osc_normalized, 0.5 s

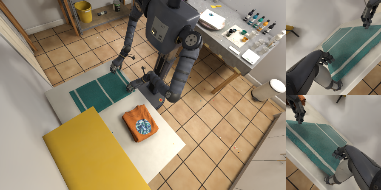R 345 -178 27, 29 8 -95, 92 24 30, 68, tips 15 4 124, 21 87 125, 4 87 125, -12 87 122, -28 89 109. L 345 50 27, 29 -8 -95, -92 24 -30, 69, tips 16 -3 123, 21 -87 126, 4 -87 126, -12 -87 122, -27 -88 110. Base. Camera 731 473 1040, -37 -27 -89, -77 62 13

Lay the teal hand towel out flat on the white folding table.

[-0.012, -0.001, 0.004, -0.031, 0.101, 0.012, -0.49, -0.004, 0.025, 0.001, 0.000, 0.000, 0.000, 0.000, 0.000, 0.000, 0.000, 0.000, 0.000, 0.000, 0.000, 0.000, -0.013, 0.002, 0.008, 0.027, 0.103, 0.003, -0.49, -0.003, -0.021, 0.004, 0.000, 0.000, 0.000, 0.000, 0.000, 0.000, 0.000, 0.000, 0.000, 0.000, 0.000, 0.000, 0.000, 0.000, 0.000]
